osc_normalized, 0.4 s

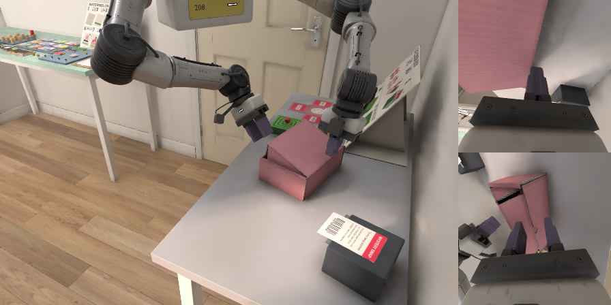R 451 -63 908, 63 18 -75, -72 -21 -66, 34. L 625 37 915, -2 -18 -98, 95 29 -7, 0. Base. Camera 1073 -552 1352, -72 44 -54, 52 85 0

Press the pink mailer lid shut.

[0.314, -0.358, 0.208, 0.064, -0.218, 0.005, 0.27, -0.383, -0.101, 0.153, 0.286, -0.240, -0.013, 1.00, 0.000, 0.000, 0.000]
